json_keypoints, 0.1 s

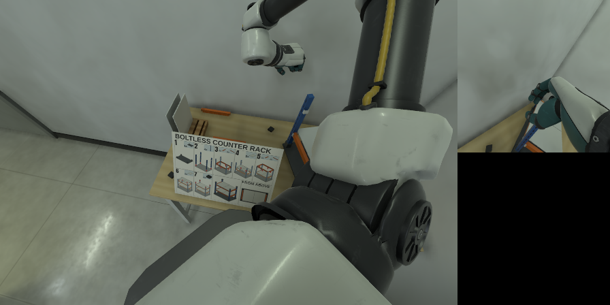R 389 -589 417, 10 -44 -89, -31 -87 39, 23, tips 15 28 124, 23 65 125, 6 66 125, -10 40 66, -22 39 60. Base. Head -38 57. Camera 48 -50 809, 42 -33 -84, -62 -78 0
{"arm": {"points": [377.2, -536.9, 524.7, 395.9, -570.7, 409.1, 382.5, -607.7, 425.7], "thumb": [14.9, 27.8, 124.1], "index": [23.3, 65.3, 125.0], "middle": [6.3, 65.9, 125.0], "ring": [-9.8, 40.2, 66.0], "little": [-21.5, 39.2, 59.7]}, "base": [0.0, 0.0, 0.000], "head": [-0.671, 0.999]}

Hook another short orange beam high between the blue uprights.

{"arm": {"points": [377.1, -537.2, 524.6, 396.0, -571.0, 409.1, 382.6, -607.9, 425.5], "thumb": [14.9, 27.7, 124.1], "index": [23.4, 64.8, 125.3], "middle": [6.2, 66.2, 124.8], "ring": [-9.9, 40.1, 66.2], "little": [-20.6, 39.3, 59.2]}, "base": [37.0, 3.7, 0.072], "head": [-0.672, 0.996]}
